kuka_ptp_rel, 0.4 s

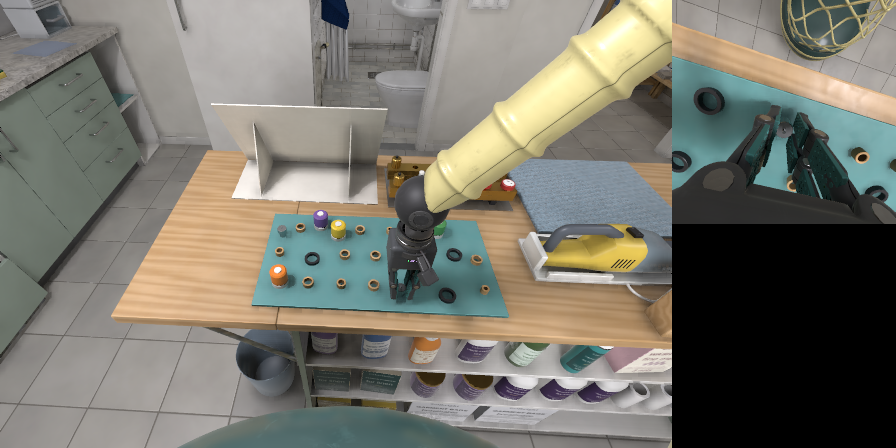R joints 140 23 23 136 -73 -33 80, 509 -156 45, 0 0 -100, 8 100 0, 19. Torso joints 652. Base. Camera 131 -4 622, 70 -3 -72, -4 -100 0

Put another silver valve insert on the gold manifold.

PTP_REL {A1 2.77, A2 2.39, A3 1.55, A4 -0.18, A5 4.46, A6 -3.70, A7 -4.12}
GRIP(0.1)
